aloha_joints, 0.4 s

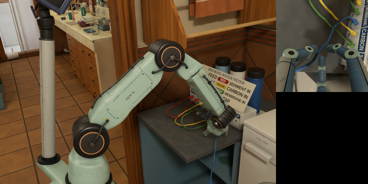R joints 28 35 102 81 48 -74, 549 -119 772, 54 47 -70, 84 -42 35, 22, tips 0 -19 147, 17 10 147, -16 9 147. Torso joints 137. Base. Camera -432 -716 1487, 60 69 -41, 73 -68 -7
[0.488, 0.610, 1.786, 1.405, 0.835, -1.296, 0.16, 0.000, -0.019, 0.147, 0.017, 0.010, 0.147, -0.016, 0.009, 0.147, 0.137, 0.000, 0.000, 0.000]

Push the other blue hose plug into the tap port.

[0.488, 0.661, 1.754, 1.399, 0.849, -1.328, 0.16, 0.000, -0.019, 0.147, 0.017, 0.010, 0.147, -0.017, 0.009, 0.147, 0.137, 0.000, 0.000, 0.000]
